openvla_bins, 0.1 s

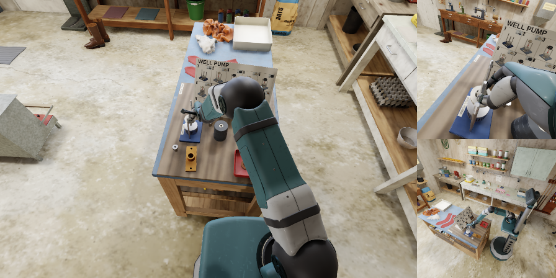R -89 -112 1023, -47 41 78, 20 -81 55, 6, tips 16 32 123, 16 60 125, 7 45 62. Base. Head 6 56. Camera 925, 0 -56 -83

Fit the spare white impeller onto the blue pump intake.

128 133 135 128 128 128 0 128 128 128 128 128 128 128 128 128 128 128 128 128 128
